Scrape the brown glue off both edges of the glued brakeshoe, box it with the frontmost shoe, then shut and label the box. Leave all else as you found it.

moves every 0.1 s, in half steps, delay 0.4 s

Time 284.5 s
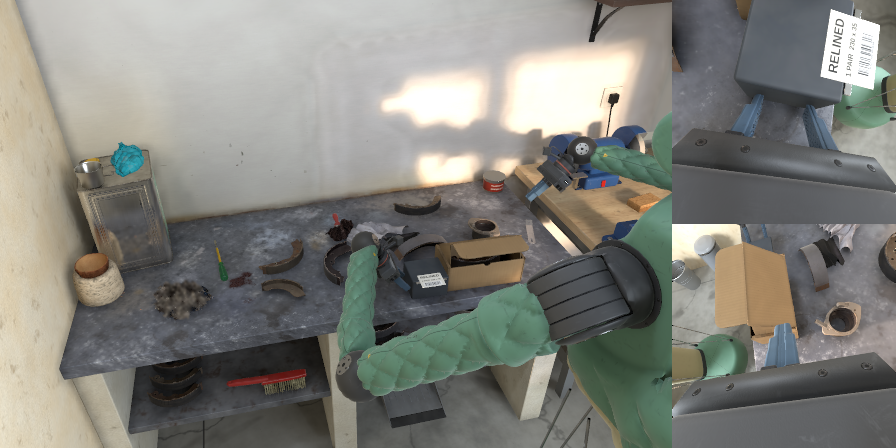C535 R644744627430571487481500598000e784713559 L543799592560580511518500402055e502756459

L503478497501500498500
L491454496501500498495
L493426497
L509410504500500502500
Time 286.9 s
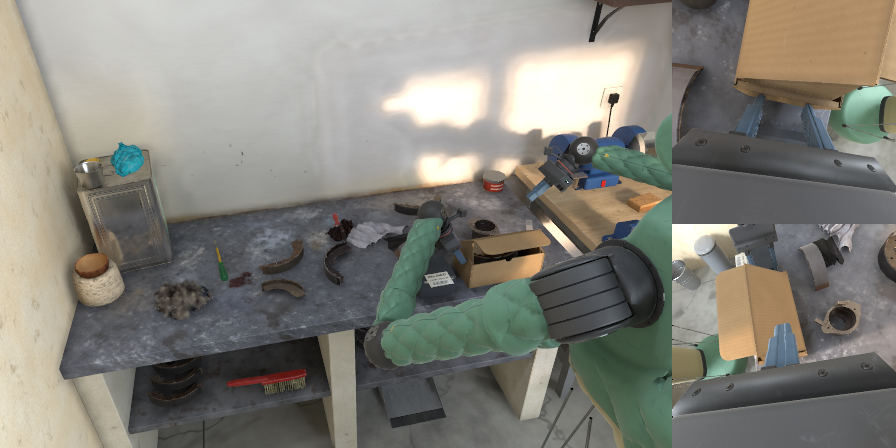C535 R645744627430571487482500598000e785713559 L589786607549587511522500402050e519757483

L474460477505494488500
L490462467509488477500
L506468464511484471492
L512472464511482471500e512544440
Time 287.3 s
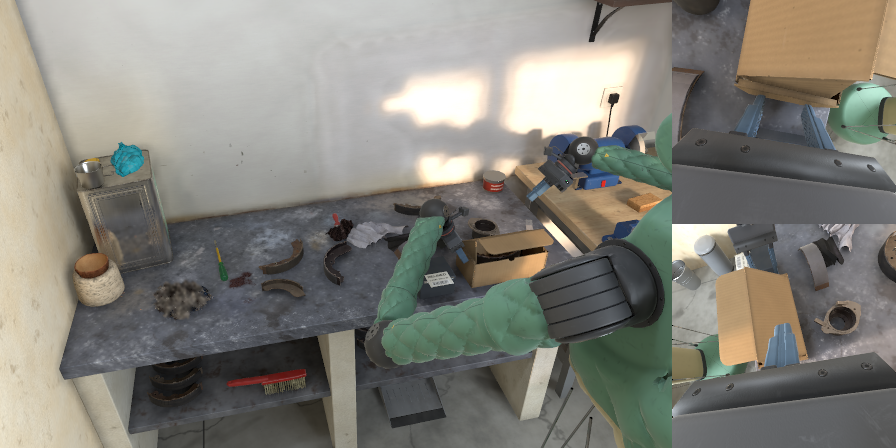C535 R645744628430570487482500598000e785713559 L589784607549587511522500402050e519757483

L514474464511482471492e518546438
L516476465511484471500
L516474465513484470492
L514474466513482470500
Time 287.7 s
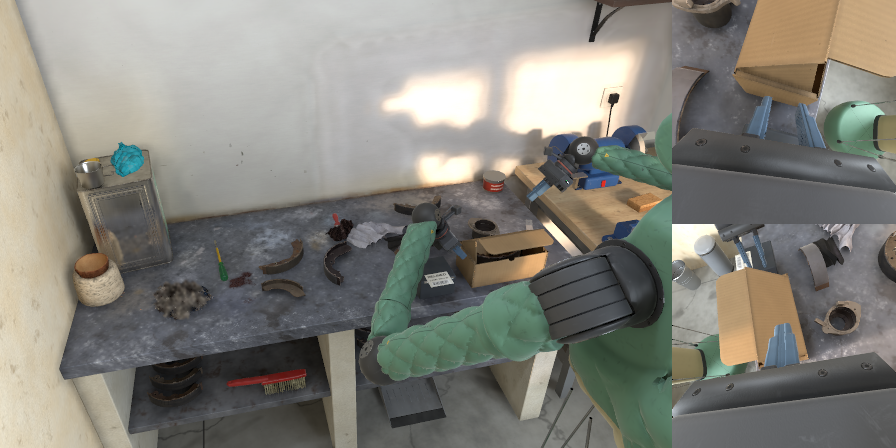C535 R645744627430571487482500598000e785713559 L588777601560577521531502405034e515760473

L512474464512482472492
L512474464512484472500
L510478471509488477496
L507484478508490482500
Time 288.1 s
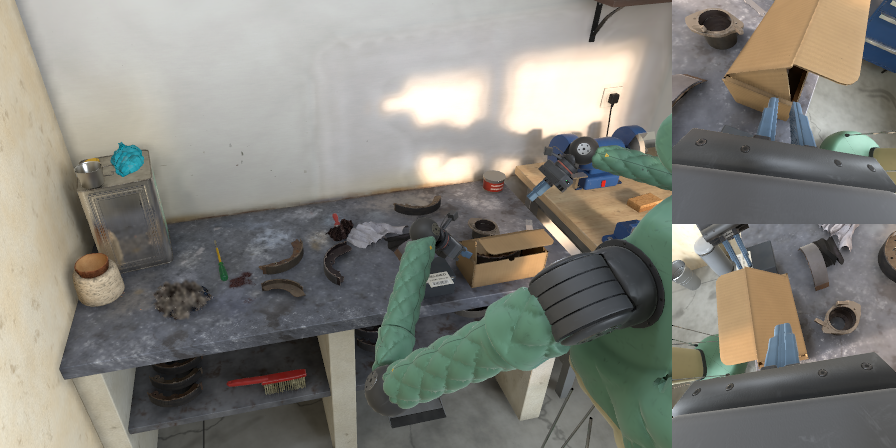C535 R645744627430570487482500598000e785713559 L591772594571561535543502410018e518769458

L502488489
L501496494501498496500
L500496498
hold
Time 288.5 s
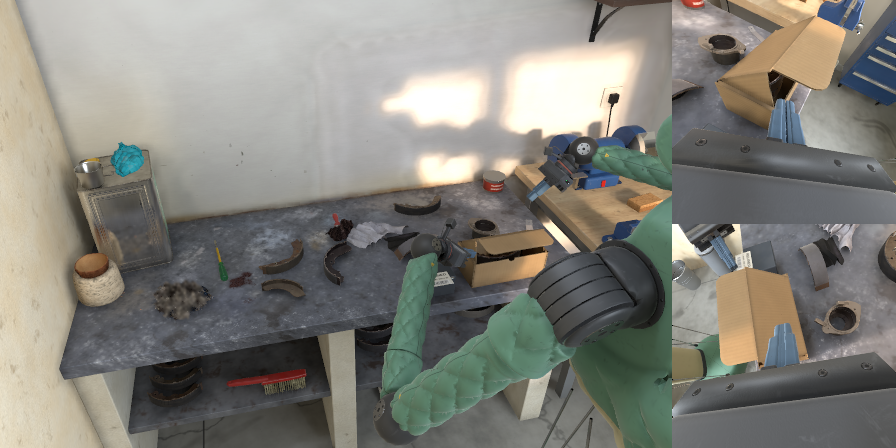C535 R645744627430570487482500598000e785713559 L594768588576545547552500415000e522776444

hold
hold
hold
L501496496
